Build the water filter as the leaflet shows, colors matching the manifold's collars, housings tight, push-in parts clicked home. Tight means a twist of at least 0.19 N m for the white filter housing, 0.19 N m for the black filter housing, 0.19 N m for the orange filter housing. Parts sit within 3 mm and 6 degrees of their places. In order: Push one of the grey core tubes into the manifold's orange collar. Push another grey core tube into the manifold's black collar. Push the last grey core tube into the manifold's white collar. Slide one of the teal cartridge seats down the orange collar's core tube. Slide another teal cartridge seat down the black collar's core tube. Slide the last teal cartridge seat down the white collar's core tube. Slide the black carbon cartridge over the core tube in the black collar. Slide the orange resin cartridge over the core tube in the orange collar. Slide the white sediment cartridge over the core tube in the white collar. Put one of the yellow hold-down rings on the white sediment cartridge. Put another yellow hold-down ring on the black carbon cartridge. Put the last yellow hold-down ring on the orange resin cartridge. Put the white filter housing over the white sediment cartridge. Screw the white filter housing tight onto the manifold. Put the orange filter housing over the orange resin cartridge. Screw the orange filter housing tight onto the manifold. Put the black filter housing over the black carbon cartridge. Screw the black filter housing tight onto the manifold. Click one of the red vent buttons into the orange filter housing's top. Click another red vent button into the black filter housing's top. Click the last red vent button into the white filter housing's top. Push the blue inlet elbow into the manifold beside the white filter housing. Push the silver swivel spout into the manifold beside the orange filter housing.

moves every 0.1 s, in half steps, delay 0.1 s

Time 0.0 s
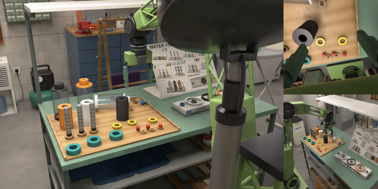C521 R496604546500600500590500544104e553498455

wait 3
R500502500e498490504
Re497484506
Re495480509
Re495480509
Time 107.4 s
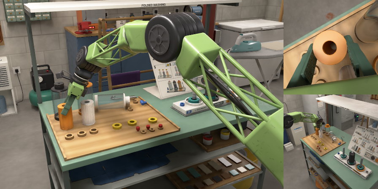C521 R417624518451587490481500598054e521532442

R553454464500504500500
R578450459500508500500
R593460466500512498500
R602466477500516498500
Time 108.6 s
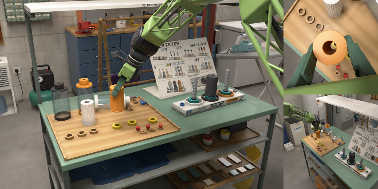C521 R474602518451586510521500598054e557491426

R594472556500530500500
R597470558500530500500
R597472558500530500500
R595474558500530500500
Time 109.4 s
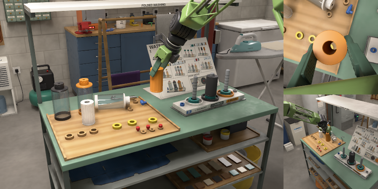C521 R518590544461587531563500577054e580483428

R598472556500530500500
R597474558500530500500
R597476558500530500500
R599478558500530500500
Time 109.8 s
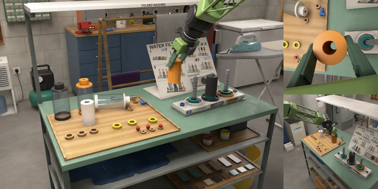C521 R536585555468587538577501564054e587483429

R599482558500530498500
R599486558502530498500
R599488560502530500500
R601490560502530500500
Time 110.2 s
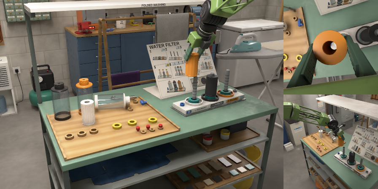C521 R558581567477587544589500545054e594484433

R601494560500532500500
R599494558500532500500
R599498558500530500500
R601500560502530498500
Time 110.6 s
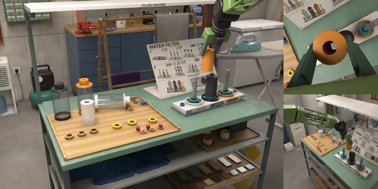C521 R579580580488587548597501524054e602488440

R601498560502530498500
R599500558500530500500
R592504555500528500500
R571516541502522500500
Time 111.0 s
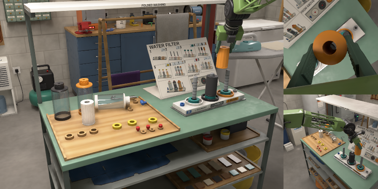C521 R601580593499587549600500502054e609495449

R543522524502514500500
R519516510
R504506504
hold
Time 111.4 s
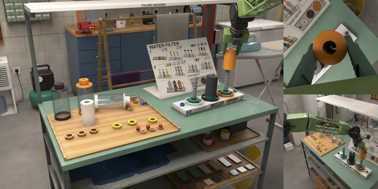C521 R609584597503587550600500493054e612500454

hold
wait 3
R498498498
hold
hold
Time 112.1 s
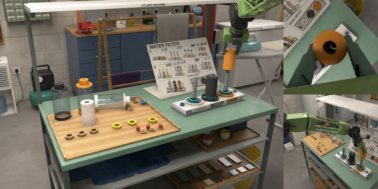C521 R609584597503587550600500493054e612500454

hold
R500506502
R502516504
R502524504500500498500
R500530500
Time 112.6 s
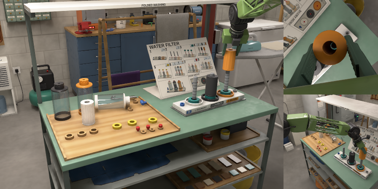C521 R609586598503587550600500493054e612501455

R498546498
R500564500
R500576500
R500574500
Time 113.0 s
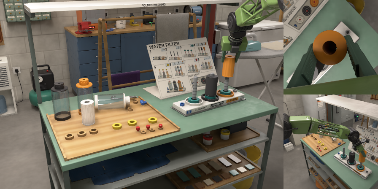C521 R609598598504587550600500493054e612504458

R500570498
R500562498
R500546500
R500526500
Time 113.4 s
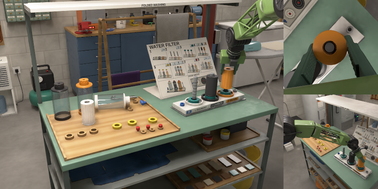C521 R609612598504587550600499493054e612509462

R500510498
hold
hold
hold
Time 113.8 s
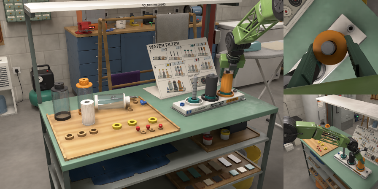C521 R609614598504586550600500493054e612509462

R500500500500500500500
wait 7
R500500500500500500514
hold
hold
hold
R500496500
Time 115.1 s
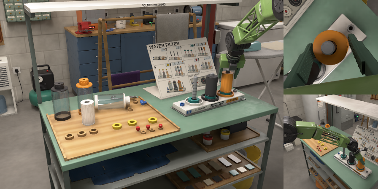C521 R609614598504586550600500493068e612509462

R500476500
R502454500
R502434500
R500430500500500500506
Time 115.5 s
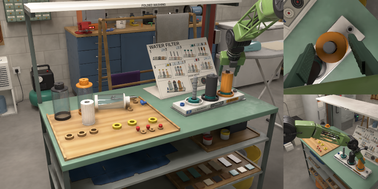C521 R609607598504586550600500493068e612506459

R498436500
R500452500
R500474500
hold
